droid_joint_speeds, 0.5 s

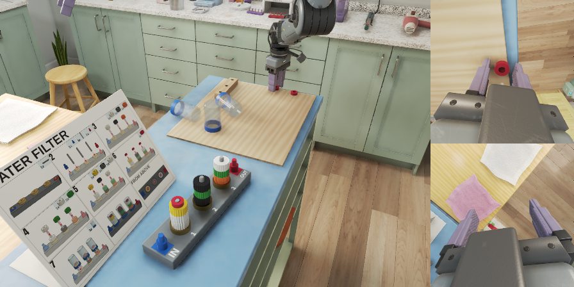R joints -8 2 12 128 23 -92 -17, 429 -382 353, 46 -14 -88, -29 -96 0, 94. L joints 3 6 -130 77 6 -71 38, -168 0 22, 1 0 -100, -100 -9 -1, 42. Torso joints 757. Base. Camera 839 780 638, -54 -61 -58, -74 67 -1

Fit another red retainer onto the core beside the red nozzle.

[0.00, 0.00, 0.00, 0.00, 0.00, 0.00, 0.00, 0.00, 0.00, 0.01, 0.00, 0.01, 0.00, 0.02, 0.00, 0.80, 0.000, 0.000, 0.000, 0.000]
